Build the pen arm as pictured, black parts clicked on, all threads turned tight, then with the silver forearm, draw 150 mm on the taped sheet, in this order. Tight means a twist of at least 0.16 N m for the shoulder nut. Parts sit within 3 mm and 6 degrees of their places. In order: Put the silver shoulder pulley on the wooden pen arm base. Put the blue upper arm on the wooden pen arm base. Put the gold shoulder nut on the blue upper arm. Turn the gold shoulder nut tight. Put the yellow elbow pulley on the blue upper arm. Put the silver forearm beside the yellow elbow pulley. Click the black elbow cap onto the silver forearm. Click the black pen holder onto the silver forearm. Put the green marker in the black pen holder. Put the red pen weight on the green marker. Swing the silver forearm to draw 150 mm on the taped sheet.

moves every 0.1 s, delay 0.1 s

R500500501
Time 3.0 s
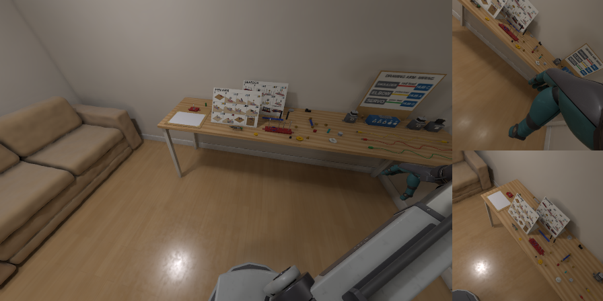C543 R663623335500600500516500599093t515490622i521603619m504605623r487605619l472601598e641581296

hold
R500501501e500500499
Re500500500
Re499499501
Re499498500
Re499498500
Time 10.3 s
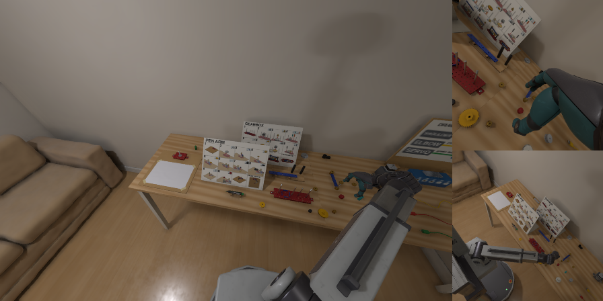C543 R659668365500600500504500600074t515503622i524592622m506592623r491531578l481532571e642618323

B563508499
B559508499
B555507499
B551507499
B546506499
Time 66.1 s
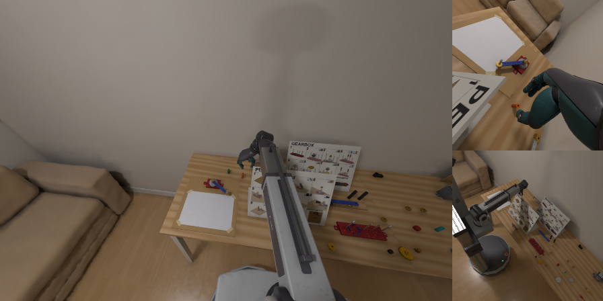C543 R544673402523597502405522523040t515520622i524575623m507575623r492532578l482532571e561618373

R566492502500529495500
R566492501500529496500
R567493500499529496500
R567495499499529496500
R567496498499530497500
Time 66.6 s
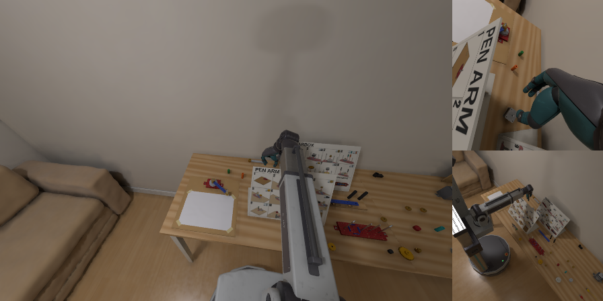C543 R578669401527595487431528567040t515520622i524575623m507575623r492532578l482532571e583614367

R568497496499530498500
R568499493499529498500
R567501491499529498500
R566502489499530499500
R567504487500530500500
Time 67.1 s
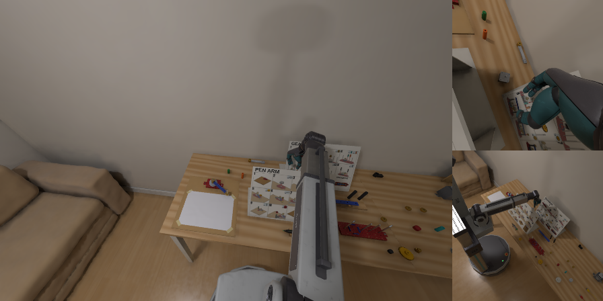C543 R611668397518595473476531592040t515520622i524575623m507575623r492532578l482532571e605613362

R566506484501530500500
R565508481501530499500
R564510479501530499500
R563512476501530499500
R561513474502530499500
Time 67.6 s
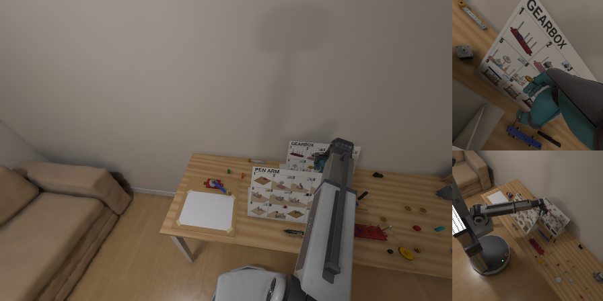C543 R644671387501595470527529592040t515520622i524575623m507575623r492532578l482532571e628616354

R560514472503530499500
R558516470504530498500
R557518468504531498500
R556519467504531497500
R555520466503531497500
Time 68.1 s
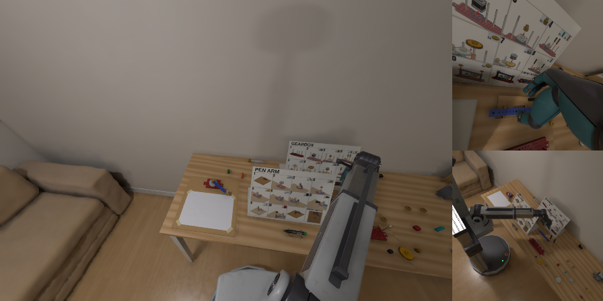C543 R674679371488597480572523566040t515520622i524575623m507575623r492532578l482532571e647624341

R553520465503530496500
R552521464504530495500
R551523463504531494500
R550524463504531494500
R549525463503531493500
